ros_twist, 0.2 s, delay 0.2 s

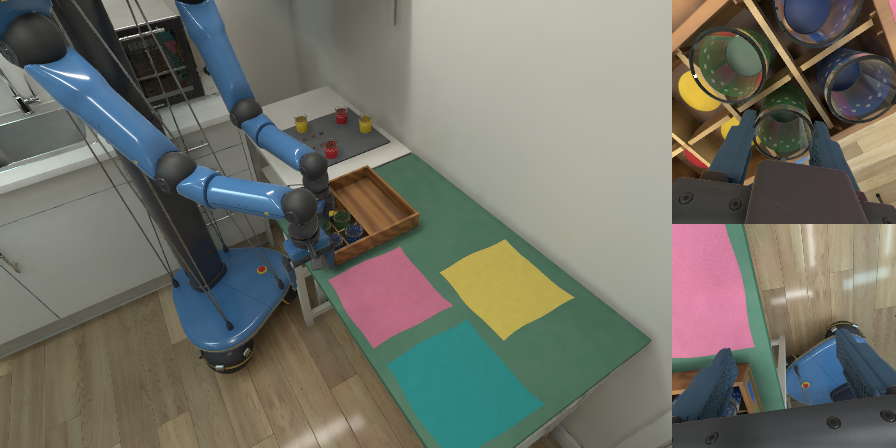R 636 -151 162, 0 0 -100, -50 -87 0, 94. L 522 72 75, 0 0 -100, 24 -97 0, 53. Base. Camera 1019 -601 920, -39 58 -71, 87 49 -7

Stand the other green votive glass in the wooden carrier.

right_twist: {linear: {x: 0.000, y: 0.000, z: 0.000}, angular: {x: 0.00, y: 0.00, z: 0.00}}
right_gripper: {position: 0.094}
left_twist: {linear: {x: 0.002, y: 0.000, z: -0.002}, angular: {x: -0.02, y: 0.04, z: 0.00}}
left_gripper: {position: 0.068}
cmd_vel: {linear: {x: 0.000, y: 0.000}, angular: {z: 0.00}}
